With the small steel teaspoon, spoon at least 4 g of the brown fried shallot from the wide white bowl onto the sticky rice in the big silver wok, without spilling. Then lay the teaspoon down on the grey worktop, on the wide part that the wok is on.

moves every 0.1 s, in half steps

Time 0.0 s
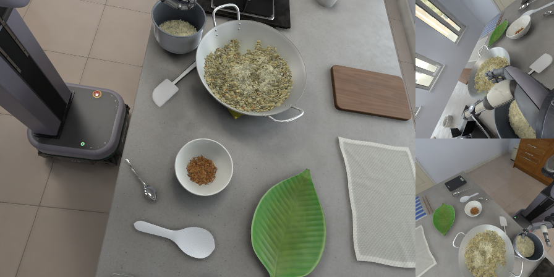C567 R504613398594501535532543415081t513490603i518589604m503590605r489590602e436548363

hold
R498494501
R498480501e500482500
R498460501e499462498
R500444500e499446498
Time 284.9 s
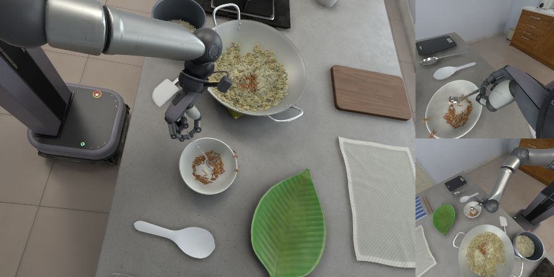C567 R511636301540575448411520460000t515533590i516543592m506537553r492537547e448573319

hold
hold
hold
hold
R490512507494490501500e497506490
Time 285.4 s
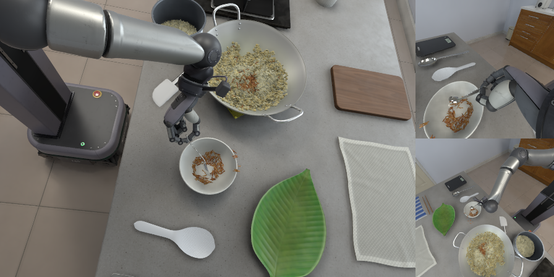C567 R510637300540575447410520461000t515533590i516543592m506537553r492537547e448573319

R481528511486480503500
R473544513478470506500
R471550514474466506500
R476550510478474506500
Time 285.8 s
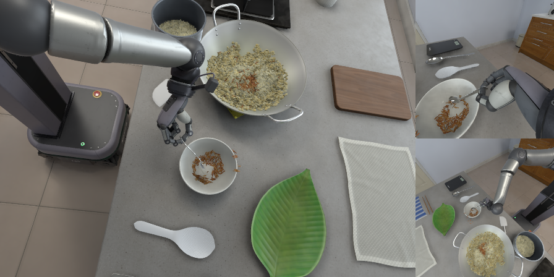C567 R507644302546570445417512445000t515533590i516543592m506537553r492537547e447574317

R484544508487484502500
R499534512498496496500
R514526520507504492500
R527516529511508486500
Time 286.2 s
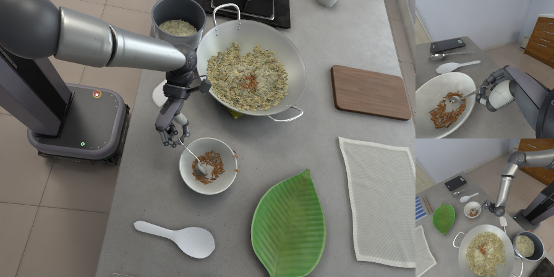C567 R507650304549568446419513443000t515533590i516543592m506537553r492537547e449577318

R535508534514508482500
R532502533517508476500
R523498524522508472500
R512498514528506466500
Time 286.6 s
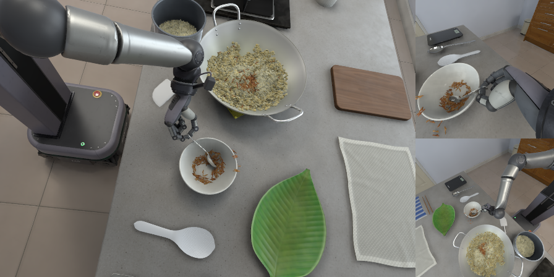C567 R512651308555567450419529449000t515533590i516543592m506537553r492537547e450579320

R500500504532504464500
R493502499533502462500
R490504498531500463500
R492504497531500463500
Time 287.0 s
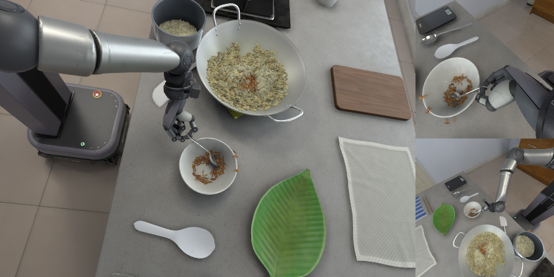C567 R512651308568562461427553457000t516533591i516543592m506537553r492537547e444577312

R492504497531500463500
R492504497532500464500
R492504497534502465500
R493504499536504469500
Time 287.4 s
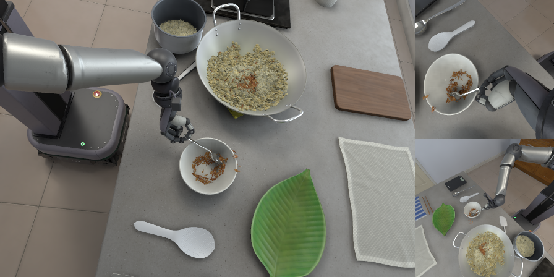C567 R512652308578554470438571467000t516533591i516543592m506537553r492537547e435577303

R495502498537506471500t503516490
R496502500538508473500
R496502500538508473500
R494500501539510470500
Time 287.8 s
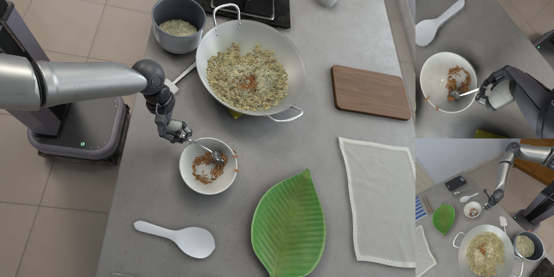C567 R511652308586546478451586488000t516533591i516543592m506537553r492537547e427579296

R493498499535510467500
R490496498532510464500
R488496497528510462500
R488496497525510459500
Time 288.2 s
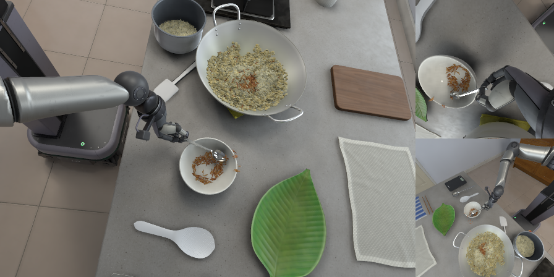C567 R510652307593532480469595507000t516533591i516543592m506537553r492537547e419582291

R488496497519508457500
R489492496514508455500
R490490498507508454500
R493482499499508458500
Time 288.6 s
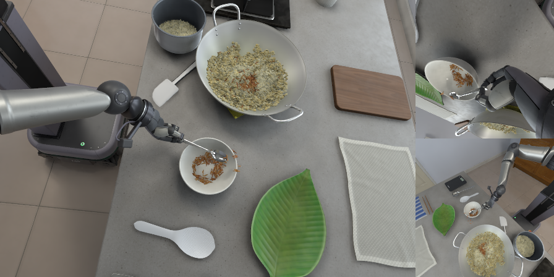C567 R509650306597510477493599516000t516533591i516543592m506537553r492537547e411587288

R496480500493506463500
R497480499494504474500
hold
hold
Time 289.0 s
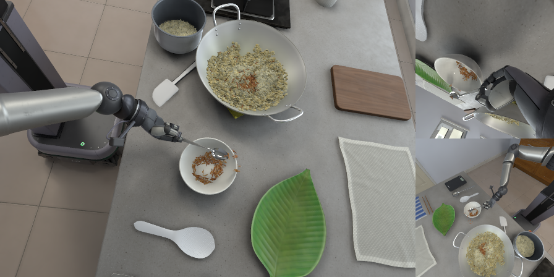C567 R508647306597497474507599513000t516533591i516543592m506537553r492537547e408589287

hold
hold
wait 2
Rt502515491
R499498503498500501500
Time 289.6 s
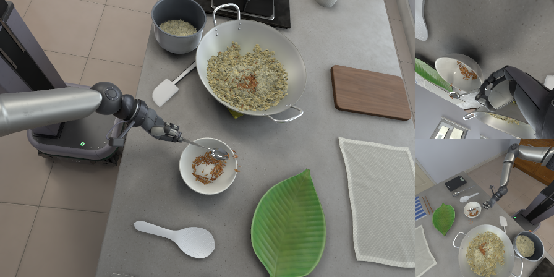C567 R508647306597496474507599513000t516533591i516543592m506537553r492537547e408589287

R496494502495502507500
R496490500492504515500
R495484498488506526500
R494480496484506537500
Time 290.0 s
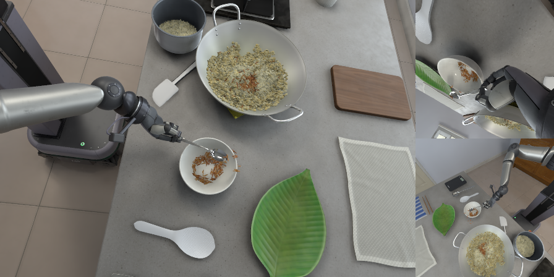C567 R508646306596502473501600509000t516533591i516543592m506537553r492537547e408588287

R494478496483506542500
R495476498482508545500
R495478498482508545500
R496478500482508545500
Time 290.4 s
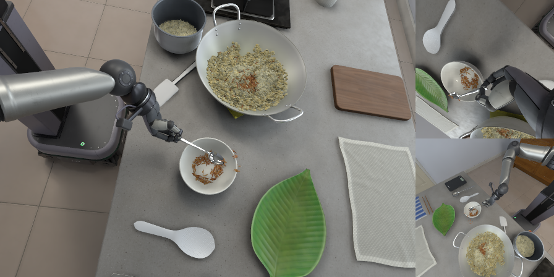C567 R507643304591523467475597499000t516533591i516543592m506537553r492537547e413583289

R497478499482508545500e545476520
R500478500482508545500
R503480501482506545500
R504480500482504545500
